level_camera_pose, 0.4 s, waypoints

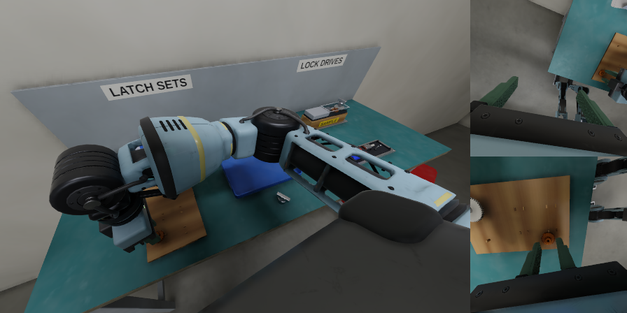R -191 378 128, 1 100 1, 55 1 -84, 29. L -424 155 0, 0 100 0, 89 0 46, 110. Base. Head -28 46. Camera 429, 0 72 70, 100 0 0
R452595282501600501555501416029 L394539250500600500589500546110 B500500500 E500500

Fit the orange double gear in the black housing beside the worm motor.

R453600282500600501555501416029
